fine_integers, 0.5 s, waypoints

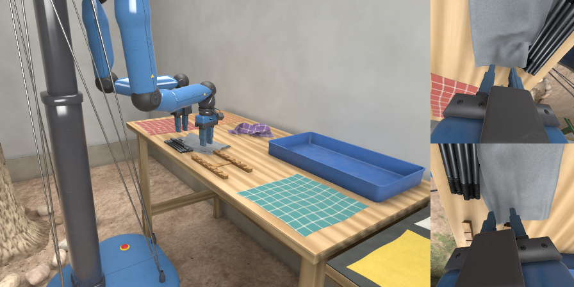R 407 -100 42, -1 0 -100, 95 30 -1, 32. L 391 101 53, 0 1 -100, -97 -24 0, 31. Base. Camera -265 -1200 478, 52 79 -32, 84 -54 1
40695,-9966,4211,-18519,-25307,140,3187,39078,10082,5306,-24657,19364,123,3132,0,0,0

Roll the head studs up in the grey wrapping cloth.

40859,-9798,1550,-18505,-25322,120,3187,38991,9343,1688,-24708,19271,102,3132,10,8,0
